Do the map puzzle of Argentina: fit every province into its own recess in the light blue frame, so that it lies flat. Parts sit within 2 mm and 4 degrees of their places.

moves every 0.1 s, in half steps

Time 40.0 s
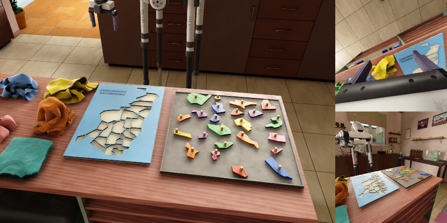C540 R427645585500600500594500465110e410602673

hold
B503502499
B509507498
B519515496
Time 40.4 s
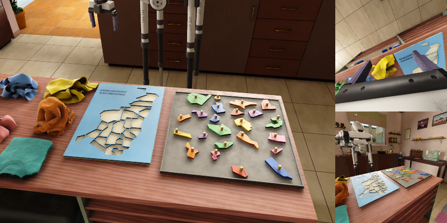C540 R427645584500600500594500465110e410602671

B528523494
B537529492
B544534490
B549538489
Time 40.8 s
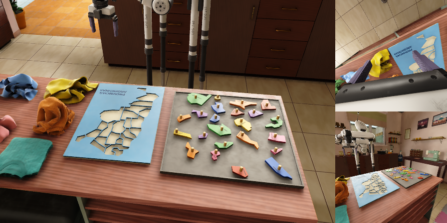C540 R430645569500600500593500463110e415602657

B552541488
B553541488
B552540488
B549538489
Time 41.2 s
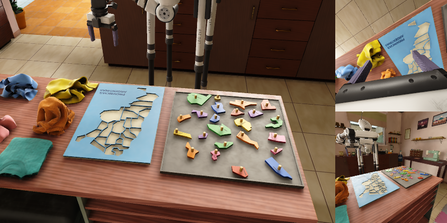C540 R433645546500600500592500460110e421602634

B544535490
B538530491
B530524493
B521517495
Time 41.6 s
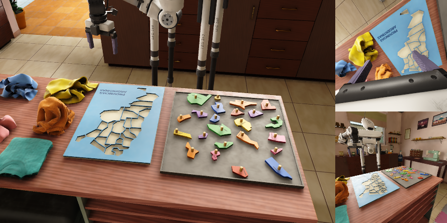C540 R435645527500600501590500457110e425602617

B511509498
hold
hold
hold
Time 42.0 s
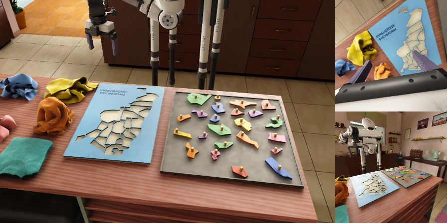C540 R435645526500600500590500457110e426602614

hold
hold
hold
hold
R509500495500506500460
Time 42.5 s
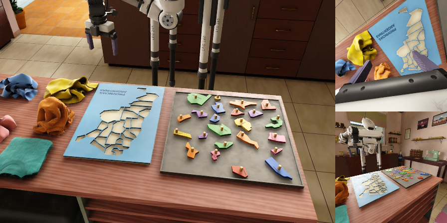C540 R435645525500600500590500457110e426602614

R522500489500514500460
R546500480500526500460
R565500472500536500500e499490462
R582500464500544500460e498494447
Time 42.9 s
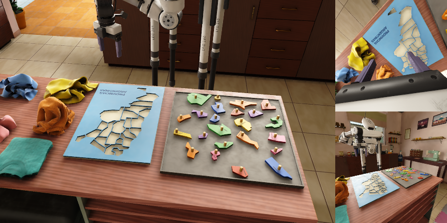C540 R445645521500600500580500439078e426599609

R589502460500550500460e496500436
R594508456500554500460e497502427
R595516458499556498471e495516419
R595536458499556498500e499516418
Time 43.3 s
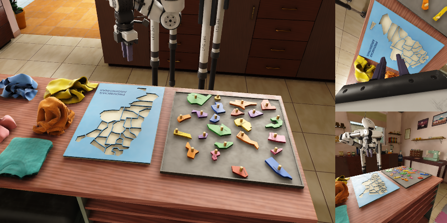C540 R464647512500600500551500414028e425600594

R595556458499556498500e500528412
R595572458500554500500e507524408
R595578458500554500500e512530405
R595580458499556498500e518536402
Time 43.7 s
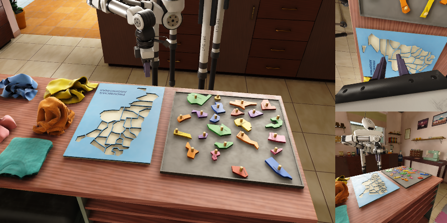C540 R484662503500600501515501401028e427605575

R595582458499556498500e526530403
R594582456499556498500e537518404
R592580458500554500500
R588580459500552500500
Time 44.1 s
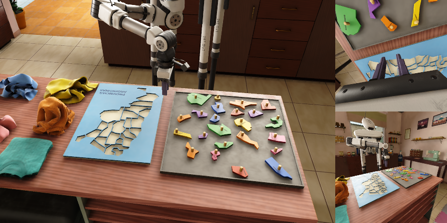C540 R501677495500600501481501402028e434610555

R579580463499546498500
R565578469499538498500
R551572476499530498500
R534554485500522500500
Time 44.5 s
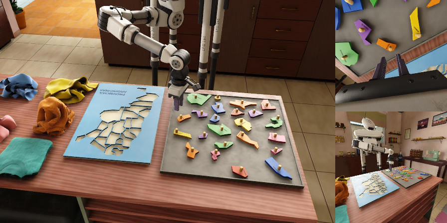C540 R515693489500600501455501411028e443616540

R521534491500514500500
R509516495
hold
hold
hold
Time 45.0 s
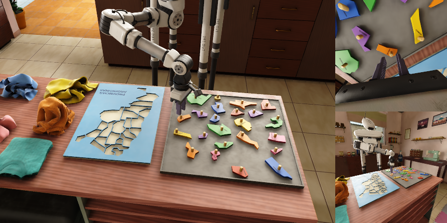C540 R518698487500600501449501414028e445618537

hold
R502518499498500501500
R500534497
R502540499
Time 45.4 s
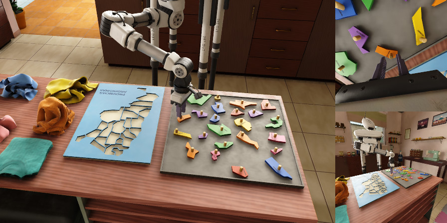C540 R518701487500600501449500414028e446619536

R500532497500500500472
R500520500
R500512500
hold
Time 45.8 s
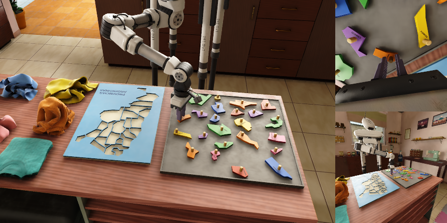C540 R518706487500600501449500414015e446622535

hold
hold
hold
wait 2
R492478499500496500500
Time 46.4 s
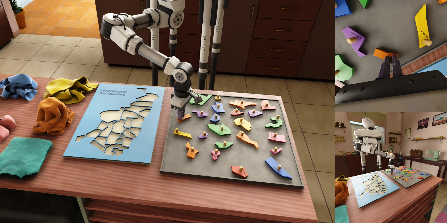C540 R518706487500600501449500414009e446622535

R480456498500490500500
R454448494500476500500
R427458490500460500500
R397474482500444500500
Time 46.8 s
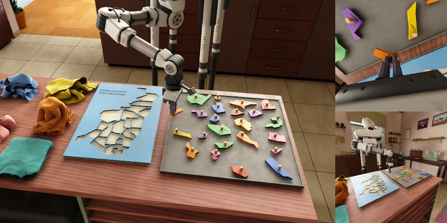C540 R507697486500600500469500405009e441618541

R380488480500434500500
R368498479500428500500
R367500480500428500500
R374504480500432503500
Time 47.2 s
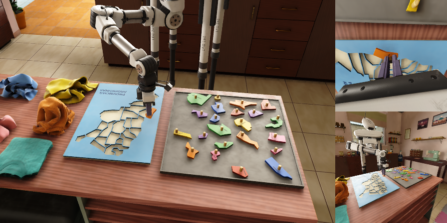C540 R480696482500600501517500401009e432620554

R387510482500438503500
R408524486500448503500
R426534489500458500500
R451532491500470500500
